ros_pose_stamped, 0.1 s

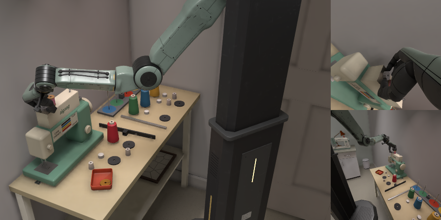R 433 560 293, 28 -38 -88, 81 59 0, 17, tips 22 31 129, 23 82 131, 8 52 89, -13 49 79. Base. Camera -918 764 1102, 74 -41 -54, -48 -88 0
pose: {position: {x: 0.4327, y: 0.5603, z: 0.2934}, orientation: {x: 0.439, y: 0.865, z: -0.110, w: 0.217}}
gripper: {position: 0.0168}
thumb: {thumb_x: 0.0224, thumb_y: 0.0311, thumb_z: 0.1289}
index: {index_x: 0.0231, index_y: 0.0818, index_z: 0.1306}
middle: {middle_x: 0.0081, middle_y: 0.0522, middle_z: 0.0892}
ring: {ring_x: -0.0134, ring_y: 0.0485, ring_z: 0.0795}
base: {forward: 0.0000, left: 0.0000, turn_left: 0.000}

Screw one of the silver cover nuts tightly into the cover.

pose: {position: {x: 0.4327, y: 0.5604, z: 0.2933}, orientation: {x: 0.439, y: 0.865, z: -0.109, w: 0.217}}
gripper: {position: 0.0176}
thumb: {thumb_x: 0.0224, thumb_y: 0.0303, thumb_z: 0.1285}
index: {index_x: 0.0231, index_y: 0.0815, index_z: 0.1307}
middle: {middle_x: 0.0081, middle_y: 0.0522, middle_z: 0.0893}
ring: {ring_x: -0.0134, ring_y: 0.0484, ring_z: 0.0788}
